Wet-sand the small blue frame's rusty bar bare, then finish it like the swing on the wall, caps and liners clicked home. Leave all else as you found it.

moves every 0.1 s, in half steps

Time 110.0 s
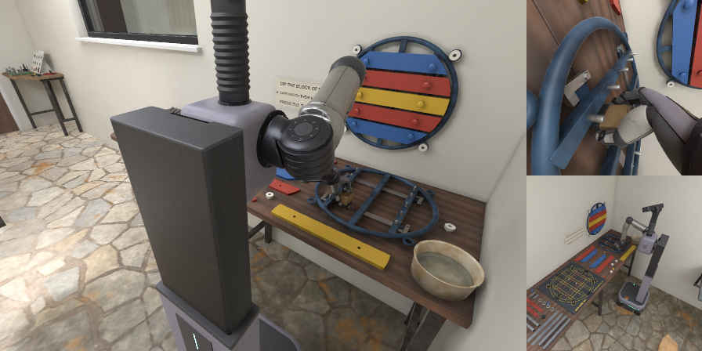C531 R575641442533591474568496573040t512511605i520563606m505564606r492535547e554529421

R455528529t505544484i497478494m499479492
R423528552t505543484i497479494r500501500
R458526525t505539487i498482495m500482494
R514526477t504531492i499485496m500485495
R555526446t503525495i499488498m500488497
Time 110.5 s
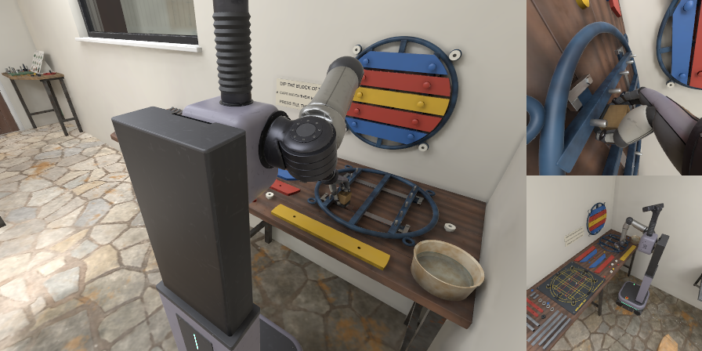C531 R572641444532591475568496573040t512511605i520563606m505564606r492536547e551529423

R560528441t502520497i499491499m500491498
R546528454t501517498i499493499m500493498
Rt501515498i500494499m500494498
Rt501517498i499493499m500493498
Rt501526495i499488498m500489497r499500502
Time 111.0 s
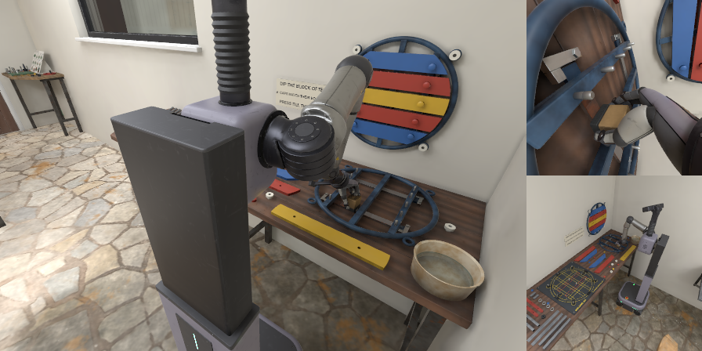C531 R579641438533591474568496573041t513510605i520564606m505564605r492536546e556528420

Rt503538488i498482495m500483494
Rt504547481i498477493m499478491
R468526523497500507500e487520515
R412528569t504545482m499479492r500501501e447526539
R412528569t504541486i498480495m499481494e450526536
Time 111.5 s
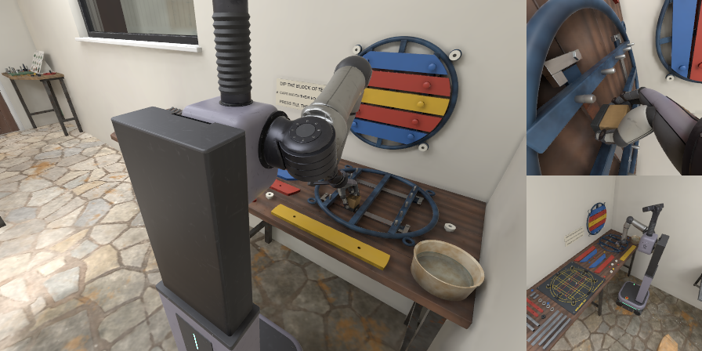C531 R577641440533591474569496572039t511511605i520563606m505564605r492536547e554529421

R460528524t504533491i498484496m500484495e487518515
R530528466t504526494i498488497m500488496r499500499e538512484
R581526425t503521496i499490498m500490497e566508464
R546528456t502517498i499492499m499492498e536514485
R455528531t500515498i499494499m499494499e472522522
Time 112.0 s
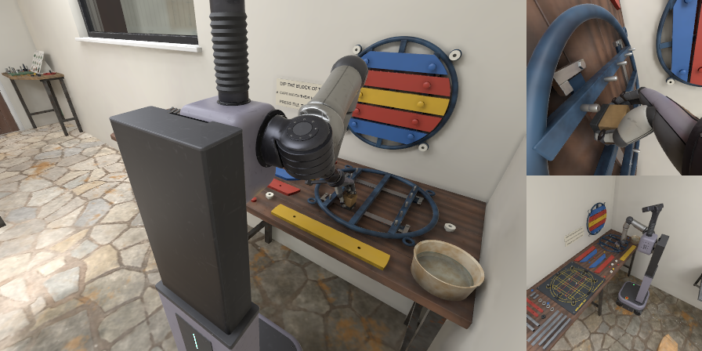C531 R578641440533591474568496574041t513510605i520563605m505563605r492536546e555529421

R423528554t500517498i499493499m500493499r500500502
R458528525t502526495i499489498m500489497
R524528469t504537489i498483496m500483494
R577528428t506545483i498478493m499478491
R542528457i498478494
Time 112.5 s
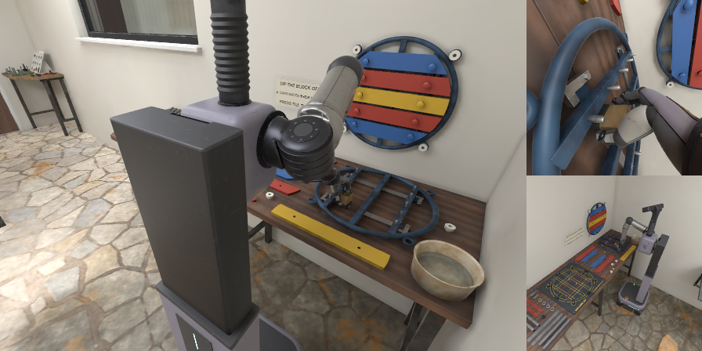C531 R573641444533591475568496573040t512511605i520563606m506564606r492536547e553529422

R455528529t505543484i498479494m499479492e470524524
R425528552t504541486i498481495m499481493r499501500e454524534
R458526525t504534490i498484496m499484495e485518515
R522526469t504527494i499488497m499487496e532512487
R575528428t503521496i499490498m500490497e565510467
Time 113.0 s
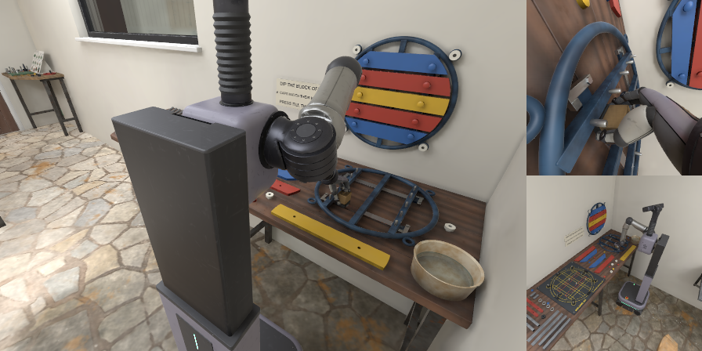C531 R572641444533591475568496573040t511511605i520563605m505564606r492536547e550529423

R542528457t502518497i499492499m500492498e534514487
R455528531t501515498i499493499m500494498e476524521
R423528554t501517498m500493498e478528523
R460528524t502525495i499489498m500489497r500500502e509524504
R524528469t504537489i498482496m499482494e552516475
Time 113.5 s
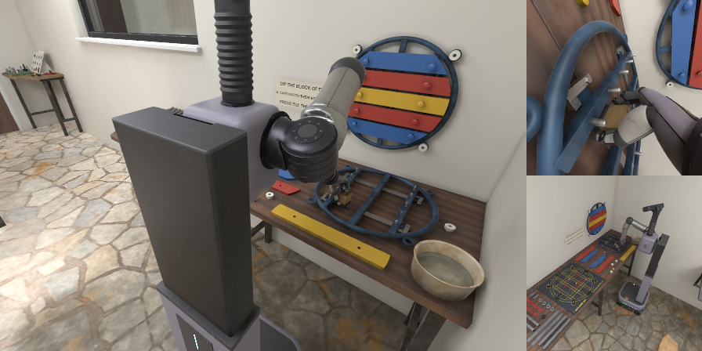C531 R572641445533591475569496573041t511511605i520564606m506564606r492536547e551530423

R577528428t506546482i498477493m499477491e571510459
R542528457t506547481i498477493r499500501e537514482
R455528531t505545482r499500500e474522523
R425528554t505542485i497480495m498480493
R458528525t504535490i498484496m499484495
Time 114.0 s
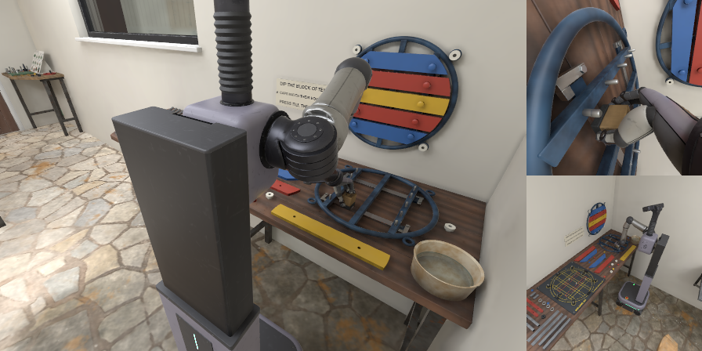C531 R574641443533591474569495573040t510511605i521563605m506564606r492536547e553530422

R524528469t504527494i498488498m499487497
R575528428t503522496i499490498m500490497
R542528457t502518497i499492499m499492498
R455528531t501515498i499493499m499493498e472522524
R425528554t501514498i499494499m499494499e454526536
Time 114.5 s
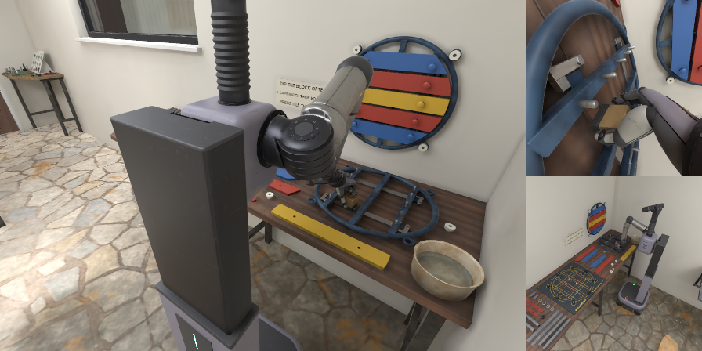C531 R577641441533591474568496573041t512510605i520563606m505564606r492536546e555529421

R460528522t502521497i499491499m500491498r500500502e479518518
R518502490498500500500t504531493i499485497m500485496e513498491
R535502479t504536490i498482496m500483494
Rr499500500
Rm499483494
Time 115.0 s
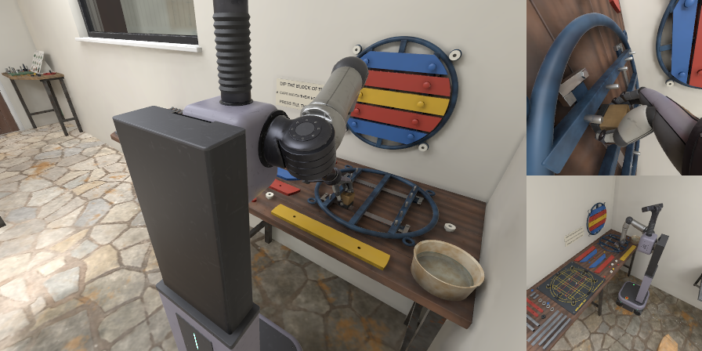C531 R575641443533591474568496573040t512511605i520564606m506564606r492536548e554529421

hold
R506506491t504534491i499483496
R520514469499500504500t503531492i499485496m499485495r500501499
R526520458497500507500t503528493i499486497m499486496
R502516479498500509500t502525495i498488498m499488497
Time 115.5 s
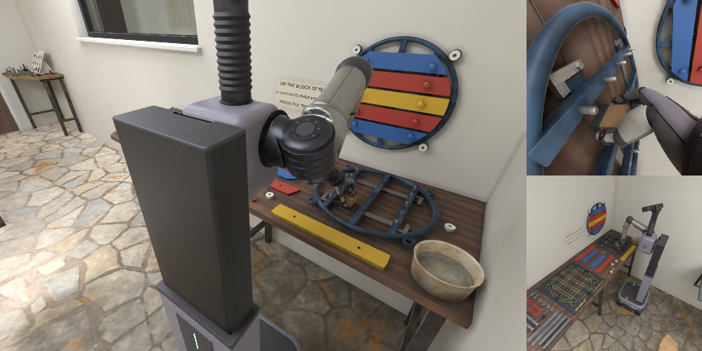C531 R578641441533591474568496573040t512511605i521563606m506564606r491536547e556529420

R476504505t502524495
R472480514497500507500i498489498m499489497
R478452511
R493418504t502525494i499487497m500488496
R505398493t502528494i499486497m500486496
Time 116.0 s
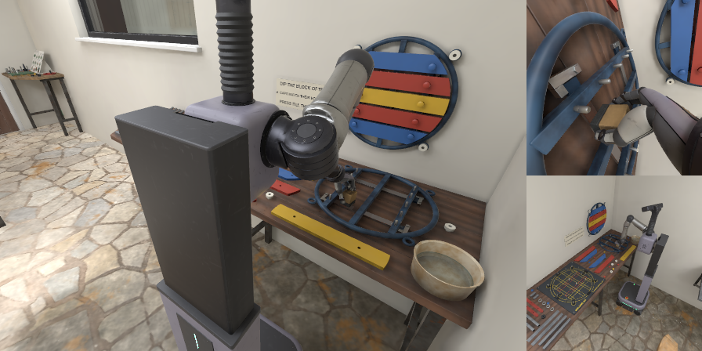C531 R575636441530591473568499573041t513511605i520564606m505564606r491537546e554523418

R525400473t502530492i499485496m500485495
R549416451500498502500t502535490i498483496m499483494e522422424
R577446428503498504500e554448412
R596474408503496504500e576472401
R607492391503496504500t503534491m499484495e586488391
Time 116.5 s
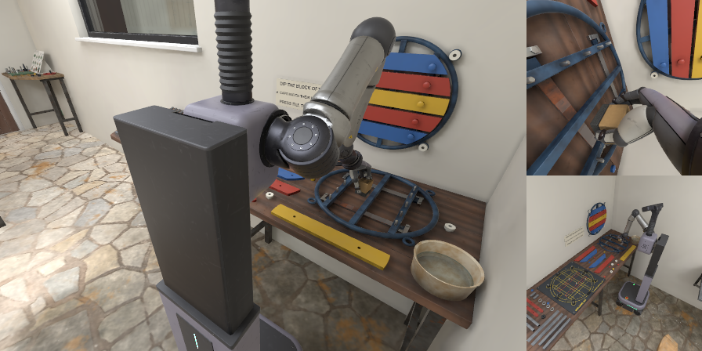C531 R586621432529592474567499574040t512511605i520564606m506564606r491537546e559508404

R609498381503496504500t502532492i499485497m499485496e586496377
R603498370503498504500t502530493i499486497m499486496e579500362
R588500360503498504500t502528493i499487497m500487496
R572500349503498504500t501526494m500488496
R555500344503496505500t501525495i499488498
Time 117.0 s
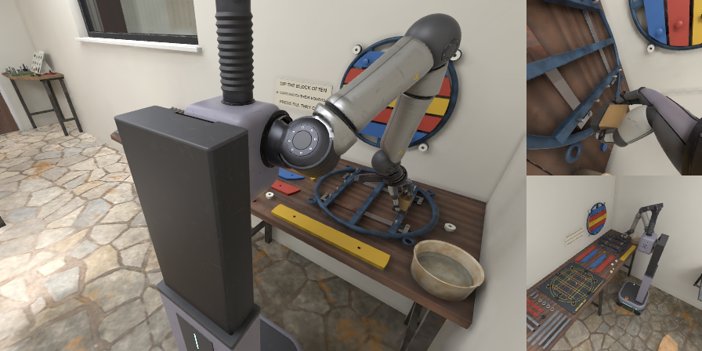C531 R606620406527594477566499575040t512511605i520564605m506564606r491537546e574508377

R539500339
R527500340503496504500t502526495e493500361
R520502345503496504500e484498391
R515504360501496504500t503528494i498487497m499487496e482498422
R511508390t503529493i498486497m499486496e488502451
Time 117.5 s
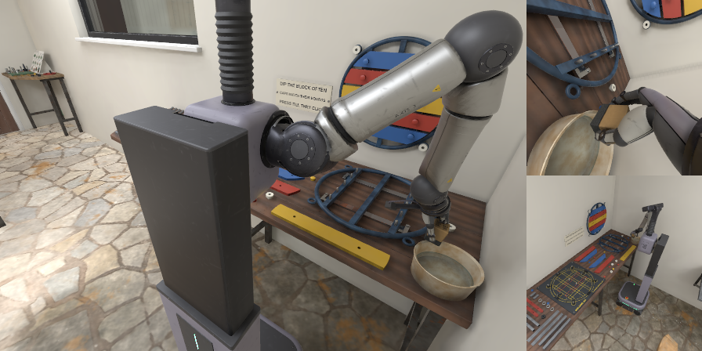C531 R613621376525595481564499577040t512511605i520564606m506564606r491537546e573507350

R507510423498498502500t503533491i498484497m499484495e497506474
R504508458t504537489i498482496m499482494e502508489
Re502502498
Rt504535489m499483494
Rt503533491i499484496m499484495
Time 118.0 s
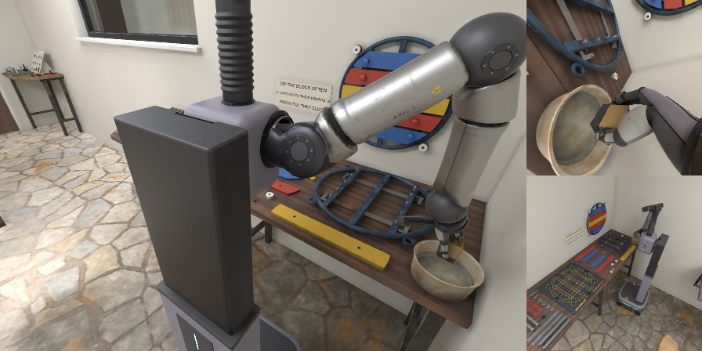C531 R614622366524595480563500577040t512511605i520564606m505564606r491537546e573508347

R498498500t503530493i499485497m500486496
Rt503527494i499486497m500487496
R498506500t502522496i499489498m500489497e507506505
R496532503t502518497i499491499m499491498e527526521
R495560505e548550537
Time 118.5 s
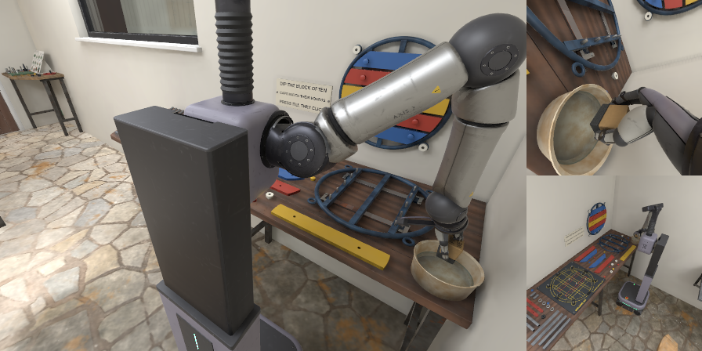C531 R614623366524595480563500577041t512511605i521564606m505564606r491537546e574509348

R493584505500500502500t502521496i499490498m500490497e558572535
R496588503t502528494i498486497m500486496r500500501e553580518
R496570501t503535489i498482495m499482494
R496536499t503538488i498481495m499481493
R496488501
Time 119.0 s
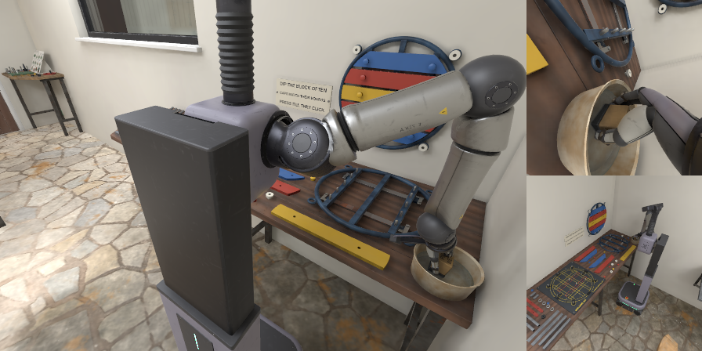C531 R614637366523595480563501577040t513511605i520564606m505564606r491537547e583521352

R498448502t503537489m500482494
R498422502t503534490i498483496m499483495e463430522
R497416507t502530493i498485497m499486496r500500499e458426537
R494424524500502498500t502524495i499489498m499489497
R494440550t501519497i499491499m500491498
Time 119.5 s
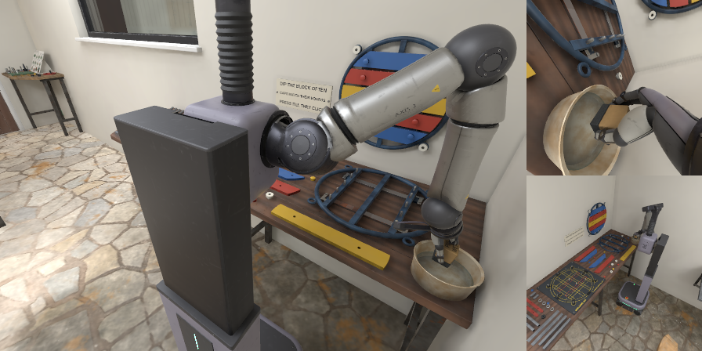C531 R613626367524595480563500577040t512511605i520564606m505564606r491537547e577510357

R488462592497502496500t501516498i499492499m500492498
R482480626497502496500t501517498
R476494656495502497500t501522496i499489498m500490497
R466500670497502496500t502530493i499486497m499486496r500500501
R451502675497502496500t503538488i498482495m499482493
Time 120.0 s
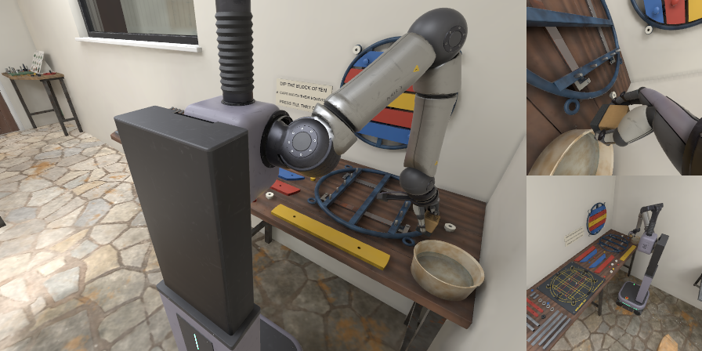C531 R611621390526594478565500576041t512511605i520564606m506564606r491537546e571506380

R434502670497502495500t504539487i498481495
R414500662497502495500t504538488
R397500651497502495500t504536489i499482496e372512637
R383500641497502496500t504534490i499483496m499484494e360512615
R376506627497502496500t503528493i499487497m500487496e371514589
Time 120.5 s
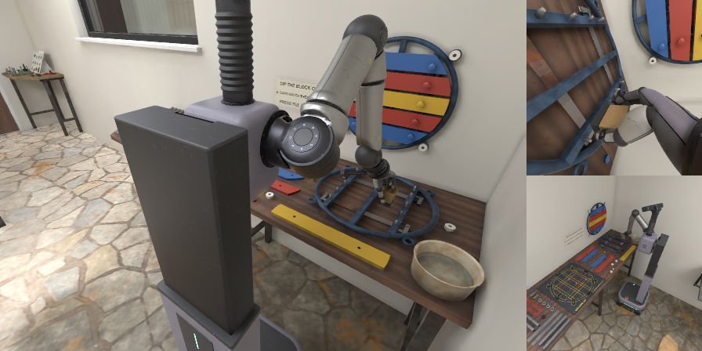C531 R595621422529593475566500575040t512511605i521563606m505564606r491536547e550508410

R383520611497502496500t502522496i498490498m500490497r500500499e405522566
R399540589t502518497i499492499m500492498e454536548
R432568558500502498500t501515498i499493499m499493498e515558536
R462586532e554574528
R484586513500502500500t501522496i499489498m500489497r500500501e560578523
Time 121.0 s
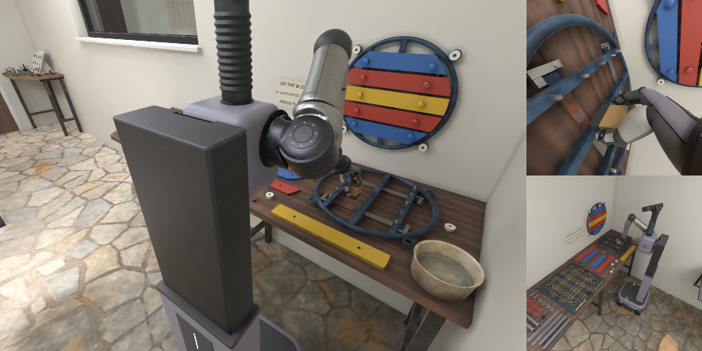C531 R577630439530592474566499575041t512511605i520564606m505564606r491536546e542516420

R496576503t503532491i498484496m500485495r500499502e545570520
R501564496t504544484i498478494m499479492r500499501e532562516
R488554502t505544483i498477494m499478492e516554517
R449538539t504542484i498478494m499479492e502544518
R423524556t504540486i498480495m499481493r500501500e504536511
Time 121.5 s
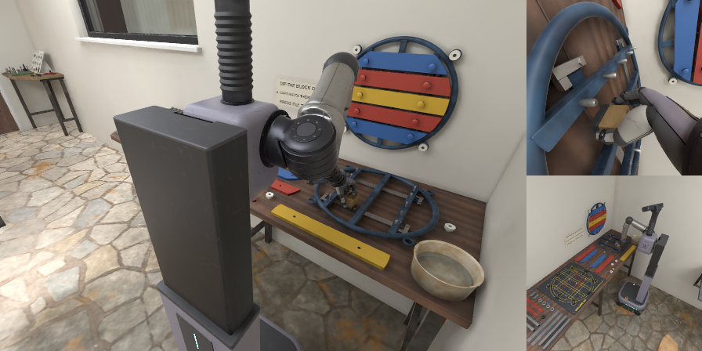C531 R576641440532591474567498574040t512511605i520563606m506564605r492535547e547527424

R457524529t503534490i498484496m499484495e528526497
R517524480t503526494i499487497m500488496r500501499e557516477
R571524437t502521496i499490498m500490497
R573524437t502517497i500492498m500493498
R494522501t501515498i499494499m500494499
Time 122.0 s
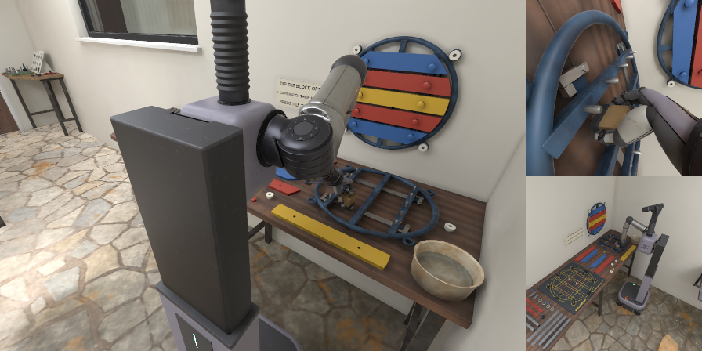C531 R577641440533591475566497575041t513510605i520563605m505563605r492536546e555528421

R427522553t500519498i499493499m500493499r499500501
R441522540t502529494i499487498m500488497r499499502
R496522493t504542486i498480495m499481493
R560524441t506546481i498477493m499478491
R567524438t505545483r500501500
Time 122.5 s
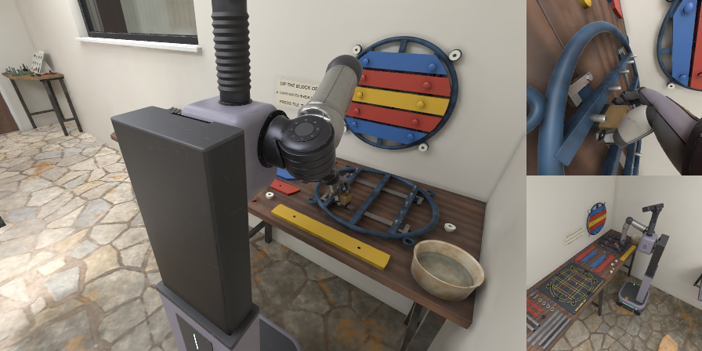C531 R573641443533591475566497575040t512511605i520563606m505563605r491535547e552528422

R494522501t504543484i498479494m499480492e501516506
R427522553t503539487i498481495m499482494e455520531
R443522540t503531492i499486497m500486496
R496522493t503524495i499489498m500489497
R560524443t503519497i499491499m500491498
